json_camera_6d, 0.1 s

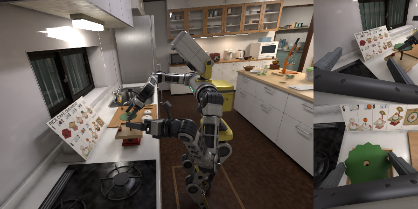R -181 63 988, -62 77 12, -26 -35 90, 105. L -74 76 632, -86 -7 50, 51 0 86, 110. Base. Camera 622, -7 -92 -38
{"right": {"position": [-0.181, 0.063, 0.988], "rotation": [-0.736, -0.530, -0.422, -0.263, -0.350, 0.899], "gripper": 0.105}, "left": {"position": [-0.074, 0.076, 0.632], "rotation": [0.060, -0.998, -0.033, 0.506, 0.002, 0.863], "gripper": 0.110}, "base": [0.000, 0.000, 0.000]}

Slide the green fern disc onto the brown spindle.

{"right": {"position": [-0.180, 0.072, 0.993], "rotation": [-0.731, -0.537, -0.421, -0.263, -0.347, 0.900], "gripper": 0.095}, "left": {"position": [-0.074, 0.076, 0.632], "rotation": [0.060, -0.998, -0.033, 0.506, 0.002, 0.863], "gripper": 0.110}, "base": [0.000, 0.000, 0.000]}
